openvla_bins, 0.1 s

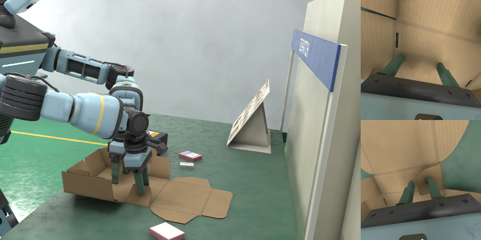R -110 196 1300, 12 92 37, -22 38 -90, 34. L -196 181 1436, -9 97 24, -23 21 -95, 87. Base. Camera 552, 9 -97 -24

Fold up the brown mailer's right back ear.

128 129 128 128 128 128 80 128 128 128 128 128 128 204 128 128 128
